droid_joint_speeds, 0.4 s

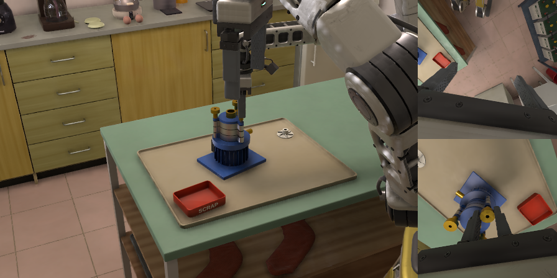R joints 105 49 -103 84 -80 89 -168, 505 -290 196, 0 0 -100, -36 93 0, 26. L joints -11 144 51 82 -35 115 -143, 321 244 530, 0 0 -100, 0 100 0, 110. Torso joints 445. Base. Camera 110 899 804, 34 -81 -49, -93 -37 -3

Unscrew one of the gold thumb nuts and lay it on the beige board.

[0.01, 0.00, 0.01, -0.01, 0.02, 0.01, 0.02, 0.84, 0.00, 0.00, 0.00, 0.00, 0.00, 0.00, 0.00, 0.00, 0.000, 0.000, 0.000, 0.000]
